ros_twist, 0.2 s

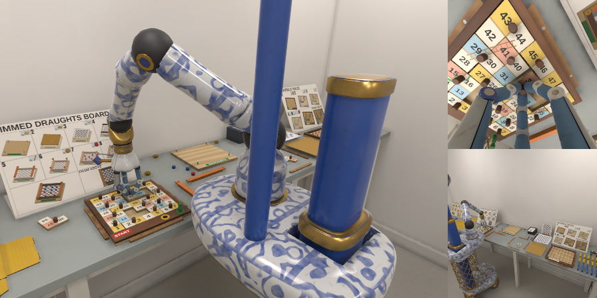R 460 212 42, 0 -3 -100, 34 -94 2, 7, tips 0 -11 146, 11 6 146, -10 6 146. Base. Camera -388 562 542, 68 -64 -36, -67 -74 3

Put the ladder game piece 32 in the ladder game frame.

twist: {linear: {x: 0.001, y: 0.002, z: -0.026}, angular: {x: 0.00, y: 0.00, z: 0.00}}
gripper: {position: 0.000}
thumb: {thumb_x: 0.000, thumb_y: 0.000, thumb_z: 0.000}
index: {index_x: 0.000, index_y: 0.000, index_z: 0.000}
middle: {middle_x: 0.000, middle_y: 0.000, middle_z: 0.000}
cmd_vel: {linear: {x: 0.000, y: 0.000}, angular: {z: 0.00}}
